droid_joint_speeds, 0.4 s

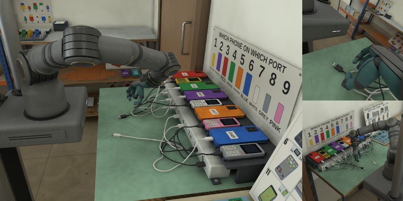R joints 55 64 71 102 154 -82 98, 352 36 63, -33 -17 -93, -44 90 -1, 16, tips 14 20 90, 14 59 91, 5 37 63. Torso joints 565. Base. Camera 297 -776 502, 14 88 -46, 99 -15 1

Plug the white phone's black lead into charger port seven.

[0.13, 0.13, 0.11, 0.07, -0.12, 0.06, 0.19, 0.80, 0.000, 0.000, 0.000, 0.000, 0.000, 0.000, 0.000, 0.000, 0.000, 0.001, 0.000, 0.000, 0.000]
